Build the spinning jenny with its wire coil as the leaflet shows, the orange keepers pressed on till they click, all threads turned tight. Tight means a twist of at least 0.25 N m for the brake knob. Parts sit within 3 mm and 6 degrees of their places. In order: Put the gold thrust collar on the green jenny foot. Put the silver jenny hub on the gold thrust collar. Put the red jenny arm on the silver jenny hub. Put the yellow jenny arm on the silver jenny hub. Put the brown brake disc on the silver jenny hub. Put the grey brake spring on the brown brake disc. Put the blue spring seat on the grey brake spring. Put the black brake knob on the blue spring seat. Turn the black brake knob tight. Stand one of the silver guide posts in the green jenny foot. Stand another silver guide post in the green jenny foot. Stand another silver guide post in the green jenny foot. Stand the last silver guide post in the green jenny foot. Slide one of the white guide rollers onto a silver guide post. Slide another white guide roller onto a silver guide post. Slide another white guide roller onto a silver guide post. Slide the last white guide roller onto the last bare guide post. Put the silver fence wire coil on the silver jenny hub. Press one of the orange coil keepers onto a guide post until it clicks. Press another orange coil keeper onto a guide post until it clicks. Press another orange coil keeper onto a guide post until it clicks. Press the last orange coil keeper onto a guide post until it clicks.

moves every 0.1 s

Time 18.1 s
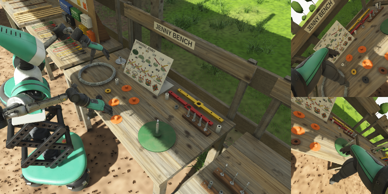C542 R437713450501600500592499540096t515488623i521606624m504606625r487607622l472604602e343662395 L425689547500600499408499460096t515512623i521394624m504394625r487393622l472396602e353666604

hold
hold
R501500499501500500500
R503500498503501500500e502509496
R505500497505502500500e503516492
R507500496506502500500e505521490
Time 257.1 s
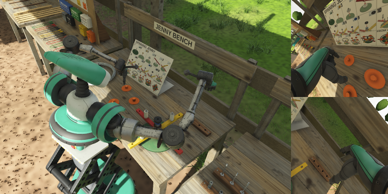C542 R581699483501600501553498585096t515488623i521606624m504606625r488607622l472604602e531689392 L461731555498600502500502400050t515498624i515409626m506457574r490459566l479461560e385663550

B512527567
B510523557
B508517544
B505510528
hold
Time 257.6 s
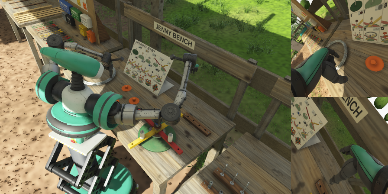C542 R566698519501600501539499592096t515488623i521606624m504606625r488607622l472604602e532689425 L436731571498600501516501401050t515498624i515409626m506457574r490459566l479461560e359663554

hold
hold
hold
hold
hold
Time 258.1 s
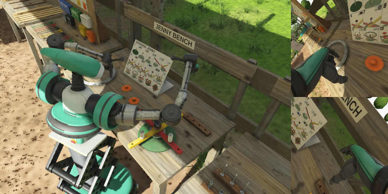C542 R567699518501600502539498592096t515488623i521606624m504606625r488607622l472604602e532689425 L437731570497600501516502401050t515498624i515409626m506457574r490459566l479461560e359663554

hold
hold
hold
hold
hold
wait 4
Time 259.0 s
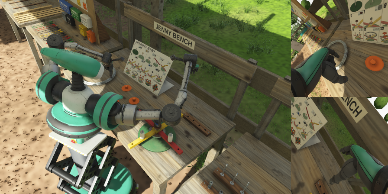C542 R567699518501600502539498592096t515488623i521606624m504606625r488607622l472604602e532689425 L437731570497600501516502401050t515498624i515409626m506457574r490459566l479461560e359663554

hold
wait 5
R488504505500498500500t500509502i500497501m500497500r500497500l500498501 L499487501
R474508512500496500500t500511502i500491501m500491500r500491500l500494503 L497474503
R460513518500493500500i500489501m500488500r500488500l500492504 L491464512500498500500
R452515522500492500500t500506500i500490500m500489500r500489500 L483466523500497500500
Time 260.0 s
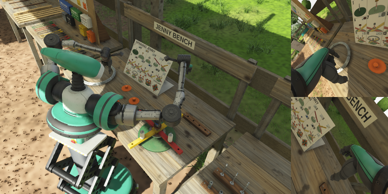C542 R556703523501600502533498594083t515498625i521595626m504596625r488596622l472597606e532690425 L434720573497600502517502402050t515498624i515409626m506457574r490459566l479461560e356661553

R448517523500492500500t500504500i500496500m500495500r500495500l500495502 L476480535500496500500e475501497
R448517524500492500500t500501500i500501500m499500500r500497500 L471498542500496500500e475507499
R448517524500492501500t500505500i500498500m500499500r500499500l500498501 L469512545500495500500e476512501
R448517525500491501500t500502500i500498500m500498500 L470516544500495499500e478515502
R449517524500491501500t500504500m500498500 L470518544501495499500e481515502
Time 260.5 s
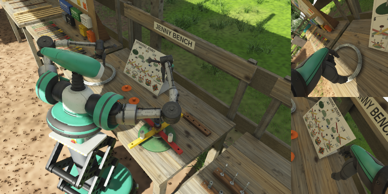C542 R529711536500600501519499598074t515503625i521591626m504592625r488592622l472594608e533691430 L420722594498600501525501403050t515498624i515409626m506457574r490459566l479461560e344665552

R449517523500491500500t500499500 L469518544501495500500e484515502
R448517523500492500500 L469518543501495500500e488514502
R448518523500492500500 L470518543501496500500e489514502
R448517524501492500500 L470517544501496500500e492512502
R449517524501491500500 L470517544501495500500e496512503
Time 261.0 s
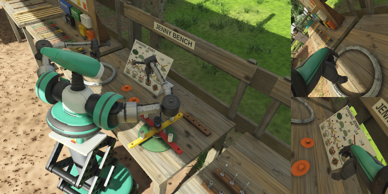C542 R503720548501600502504498600074t515503625i521591626m504592625r488592622l472593608e533692444 L405731617498600501533502405050t515498624i515409626m506457574r490459566l479461560e338672553

R449517523500491501500e495501535 L470518543500495499500e497512504
R449517523500492501500e492502537 L471518543500495499500
R449516524501492500500e490502537 L471516544501495500500e501518507
R448517523501491500500e486503540 L470517544501495500500e505519507
R449517523500491500500e484504540 L470519543501495500500e508517507
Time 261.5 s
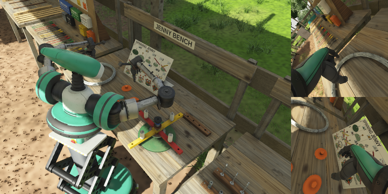C542 R477729559500600502489498599074t515502625i521591626m504592625r488592622l472593608e528693463 L390740639499600501541501409050t515498624i515409626m506457574r490459566l479461560e339679556

R448517524500492500500e481505540 L472521542501496499500e513514507
R449518524500492500500e478506539 L477529535501496500500e515516508
R449517523501492500500e476506538 L483536527e516518507
R449517523501491500500e473507537 L491537515501498500500
R449517523501491500500e470507536 L497530506
